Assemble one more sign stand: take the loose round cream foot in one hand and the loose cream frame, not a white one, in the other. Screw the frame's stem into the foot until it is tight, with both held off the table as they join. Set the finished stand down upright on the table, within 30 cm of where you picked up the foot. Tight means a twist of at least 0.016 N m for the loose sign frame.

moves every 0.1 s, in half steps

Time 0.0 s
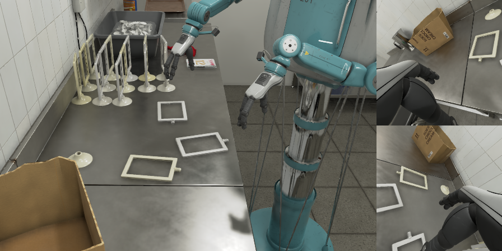C532 R496638567500600500431500428096t515488623i521606624m504606625e553578644 L553640489500600500570500572096t515512623i521394624m504394625e641608496

hold
Rm500498500
Ri498500500m500481499
Ri496500500m500456485
Ri495500500m501444462
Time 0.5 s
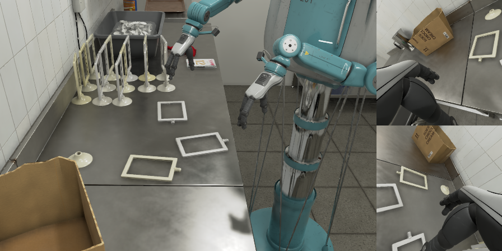C532 R496638567500600500431500428087t515488623i519605624m504574618e553578644 L553640489500600500570500572096t515512623i521394624m504394625e641608497

Rm502457456
Ri498500500m502480467
Rm501495486
Rm501498493
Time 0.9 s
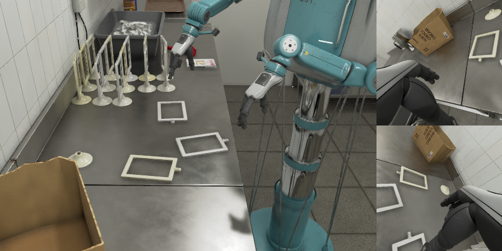C532 R496638567500600500431500428071t515488623i516605624m506543579e553578644 L553640489500600500570500572096t515512623i521394624m504394625e641608497

Ri499499500m500500495
R491496482498502500500t500506501i499494501 L504498490502502508500
R476488453496508500500t500511501i500489501 L511496476507504522500
R463482425492512498500t500512501i500486501 L518494459509506534500e572506455
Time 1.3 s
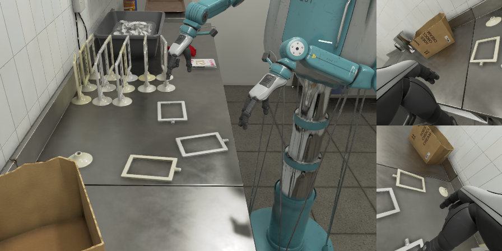C532 R493637561500600498428499431059t515496624i515596625m506543574e551581641 L554639486490599503571505571096t515512623i521394624m504394625e645609495

R456478410490514498500t500513500i500487500 L520492449512506540500e588500442
R452476402490516500500t500513500i500487500 L522490445514508543500
R450476400490518500500t500513500i500488500 L522490445516508545500
R450474398490516498500t500503500i500498500 L522492445514508547500
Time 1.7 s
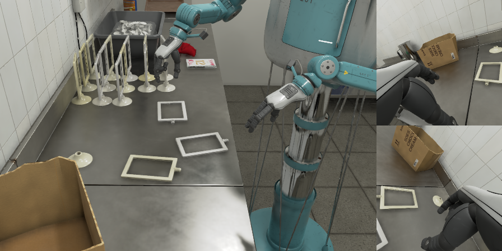C532 R483632540500600491420495440036t515510624i515581625m506543574e540592624 L557637475460591514570521568096t515512623i521394624m504394625e665608483

R450474398488516498500t501512499i501489499m500500499 L522492445514508547500
R448474398488516500500t500501500i500497500m500500501 L522492445514508547500
R450474398490516500500t500503500m500500501 L520492445514508547500
R450474398490516500500t500504500i500496500m500500501 L520494445514508547500
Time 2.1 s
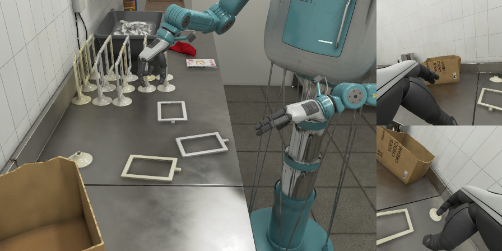C532 R472626517500599484414492450031t515514624i515577625m506543575e532597601 L561635464433570525564538567096t515512623i521394624m504394625e679603476

R450474398488518500500t501519497i502482496m500500497 L520492445514508547500
R450476402488516500500t500501500i500501500m500500499 L518492447514506545500
R452478408490516500500t499497501i499506501 L516494449514506543500
R459480416490514500500 L514494455512506540500
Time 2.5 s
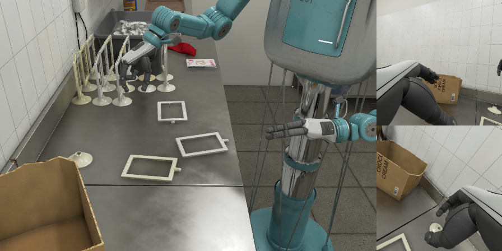C532 R463622499498597477409489460023t516520624i516573625m506543573e527596578 L564633454418546533555549568096t515512623i521394624m504394625e681600471

R463482423490512500500m500500501 L512494459509506536500
R467484435492510502500t500499500 L511494468509506530500
R472486445494510502500 L509496472507506526500
R481490463496508500500 L505498482505504518500
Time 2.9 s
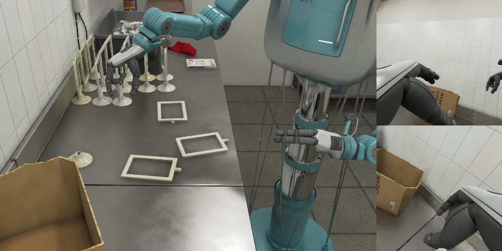C532 R456618483496596472406487469028t515517625i515577626m506543574e524590563 L567631446411522540545557569096t515512623i521394624m504394625e676600468

R491496482
L500500500502500502500
hold
hold
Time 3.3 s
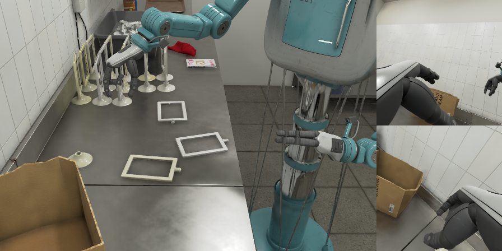C532 R455618482496596471405487470028t515517625i515577626m506543574e524589560 L567630446411520540544557570096t515512623i521394624m504394625e674601467

L500500500
hold
L500498500
Re498506502 Le504508504
hold
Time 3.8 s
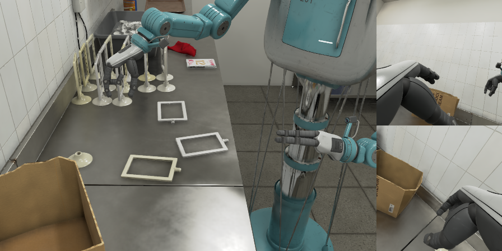C532 R455618482496596471405487470028t515517625i515577626m506543574e524589561 L567630446411520540544557570096t515512623i521394624m504394625e675601468

R500498500e496512500 Le508512500
Re496514500 Le512514496
Re496520498 Le514518495
Re494520498 Le514518495
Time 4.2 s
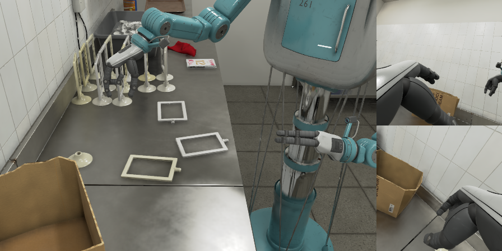C532 R455618482496596472405487470028t515517625i515577626m506543574e523592560 L567630446411520540544557570096t515512623i521394624m504394625e677604467

Re494522498 Le514520495
Re492524498 Le516522495
Re492526496 Le516524495
Re490528494 L500498500e516528495
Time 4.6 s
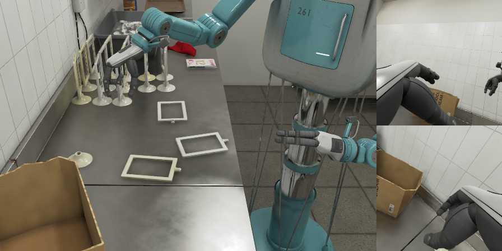C532 R455618482496596471405487470028t515517625i515577626m506543574e521597560 L567630446411520540544556570096t515512623i521394624m504394625e680609466

R500498500e490528494 Le516528493
Re490530494 Le516530491
Re488530492 Le516532491
Re488532492 Le516534491
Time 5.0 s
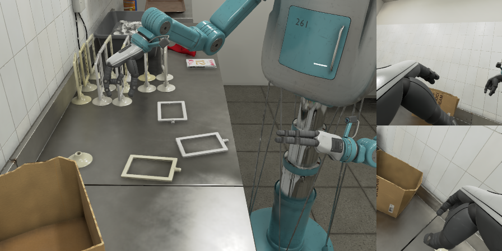C532 R455618482496596471405487470028t515517625i515577626m506543574e519604558 L567630446411520540544556570096t515512623i521394624m504394625e683615465

Re488530490 Le514534491
Re488530490 Le512532492
Re488528490 Le512532492
Re486528491 Le510532492
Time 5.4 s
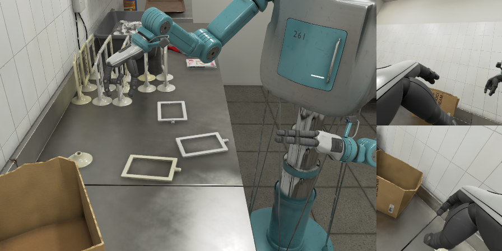C532 R455618482496596471405487470028t515517625i515577626m506543574e516610556 L567630446411520540544556570096t515512623i521394624m504394625e686622463

Re486528489 Le510532490
Re486528489 Le510532490
Re486526489 Le508532490
Re486526489 Le506532492
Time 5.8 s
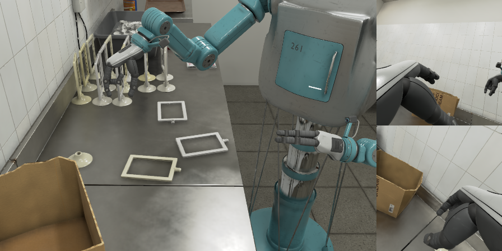C532 R455618482496596471405487470028t515517625i515577626m506543574e513616554 L567630446411520540544556570096t515512623i521394624m504394625e688629461

Re485524487 Le506532490
Re485524487 Le506532490
Re485524487 Le504532490
Re485524487 Le504532490
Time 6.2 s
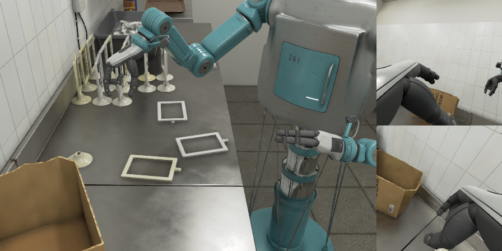C532 R455618482496596471405487470028t515517625i515577626m506543574e510621551 L567630446411520540544556570096t515512623i521394624m504394625e689636459

Re485524487 Le502532488
Re483522487 L500500500e502532488
R500502500e483522487 Le502532488
Re488518488 Le500528490
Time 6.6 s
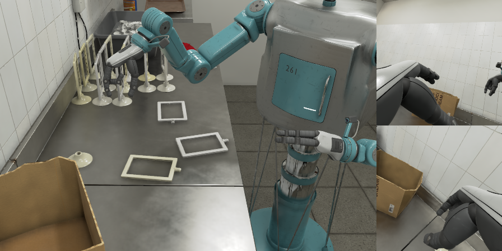C532 R455618482496596471405487470028t515517625i515577626m506543574e507626548 L567630446411520540544556570096t515512623i521394624m504394625e690643456

Re490514490 Le500522492
Re492510492 Le500518494
Re494510494 L500502500e500514494
Le500512496
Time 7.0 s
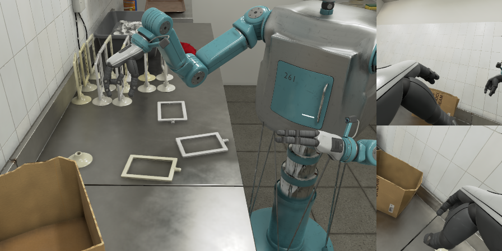C532 R455618482496596471405487470028t515517625i515577626m506543574e505628546 L567630446411520540544556570096t515512623i521394624m504394625e690646454

L500502500
R500502500
Re498504498 Le500506498
hold
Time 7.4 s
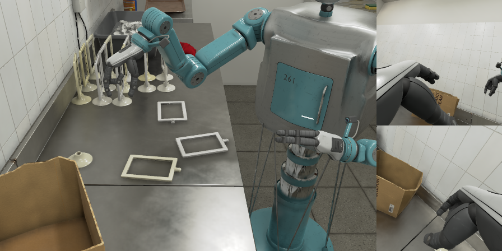C532 R455618482496596471405487470028t515517625i515577626m506543574e505629546 L567630446411520540544557570096t515512623i521394624m504394625e690648454

hold
hold
hold
R482526509494508498500
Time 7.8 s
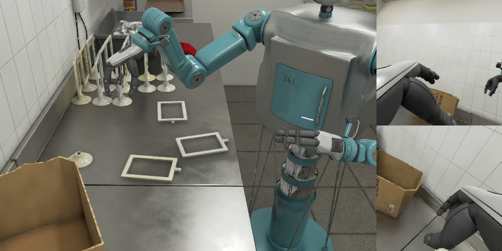C532 R455618482496596471405487470028t515517625i515577626m506543574e504629546 L567630446411520540544557570096t515512623i521394624m504394625e690648453

R465552519488516498500
R451572528486522497500
R445580532484526497500
R443586532482530497500
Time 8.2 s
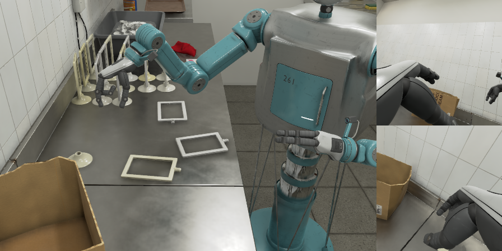C532 R446631487493593463402487486028t515517625i515577626m506543574e507638552 L567630446411520540544557570096t515512623i521394624m504394625e690648453

R443586532482530497500
R441586534482530495500
R441586534480530497500
R443586532480528497500
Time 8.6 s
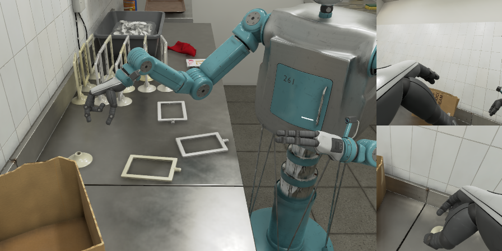C532 R433649494487587452401490509028t515517625i515577626m506543574e511646557 L567630446411520540544557570096t515512623i521394624m504394625e690648453

R445582530482528497500
R449576528484526497500
R455572526486524497500
R459562524488522498500
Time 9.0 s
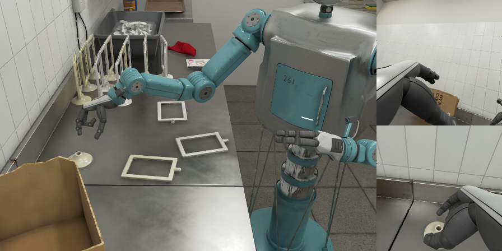C532 R422665499480581445404496528028t515517625i515577626m506543574e514649558 L567630446411520540544557570096t515512623i521394624m504394625e690648454

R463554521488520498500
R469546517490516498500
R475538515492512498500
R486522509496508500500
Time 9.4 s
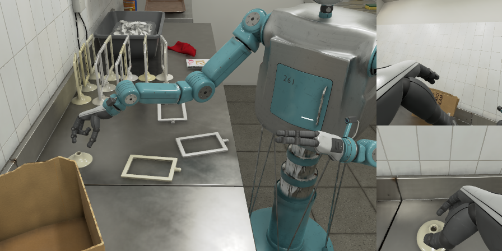C532 R415675503474577442408500540028t515517625i515577626m506543574e513648557 L567630446411520540544557570096t515512623i521394624m504394625e690648454

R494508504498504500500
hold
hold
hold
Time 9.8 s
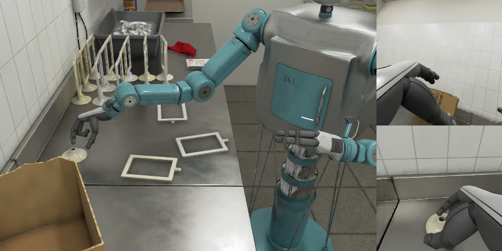C532 R414676504473576441409500541028t515517625i515577626m506543574e513648557 L567630446411520540544557570096t515512623i521394624m504394625e690648454

hold
hold
R487500515502502500500
R471500529502504500500
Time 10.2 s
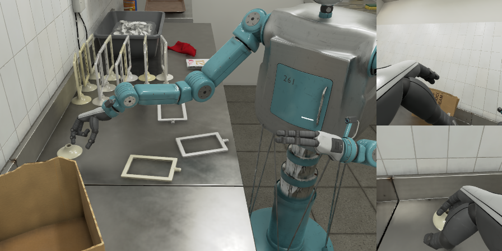C532 R413676505473577442409500542028t515517625i515577626m506543574e513648557 L567630446411520540544557570096t515512623i521394624m504394625e690648454

R463498535502504500500
R465498533502504500500
R471498529502504500500
R475500525
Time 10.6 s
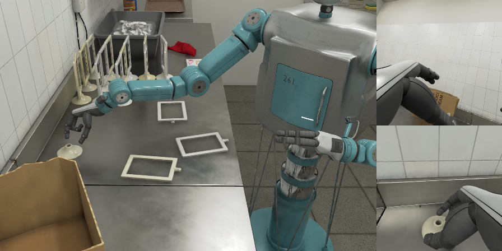C532 R406676512472578444410499544028t515517625i515577626m506543574e508643558 L567630446411520540544557570096t515512623i521394624m504394625e690648454

R485500515500502500500
hold
hold
hold
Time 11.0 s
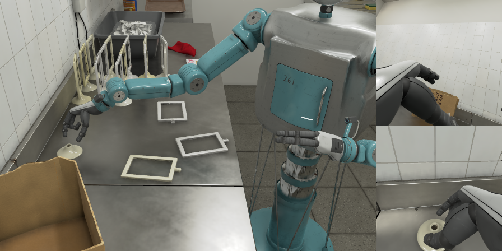C532 R404676514471578444411499545028t515517625i515577626m506543574e507641559 L567630446411520540544557570096t515512623i521394624m504394625e690648454

R494516500t500501500i500499500
R488532500500500498500
R486536501
R486532501
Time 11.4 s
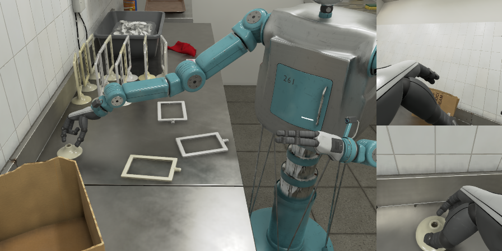C532 R401682514472578444411500545027t515518625i515576626m506543574e505638557 L567630446411520540544557570096t515512623i521394624m504394625e690648454

R488526500
R492520500
R496512500
R498504500
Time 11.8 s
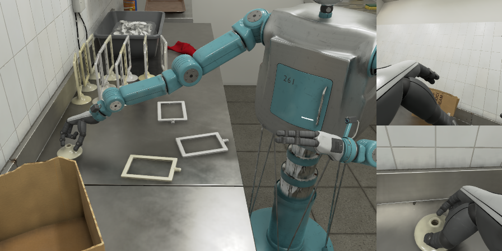C532 R400686514472578444411500545027t515518625i515576626m506543574e501632555 L567630446411520540544557570096t515512623i521394624m504394625e690648454

hold
Rt500503500i500497500
Rt500506500i500494500
hold
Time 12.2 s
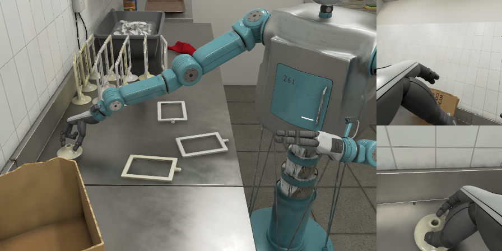C532 R400686514472578444411500545022t515521625i515572626m506543574e501631555 L567630446411520540544557570096t515512623i521394624m504394625e690648454

Rt500505500i500494500
Rt500505500i500494500
Rt500505500i500494500
Rt500505500i500494500
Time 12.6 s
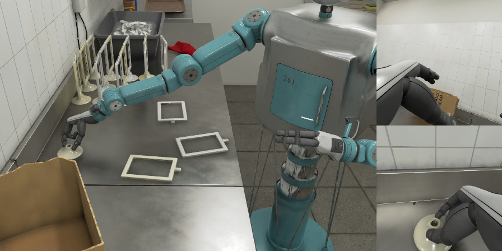C532 R400686514472578444411500545014t515526625i515567626m506543574e501631555 L567630446411520540544557570096t515512623i521394624m504394625e690648454

Rt500503500i500498500
Rt500504499i500495499m500500499
Rt500509497i501491497m500500497
Rt501512496i502487496
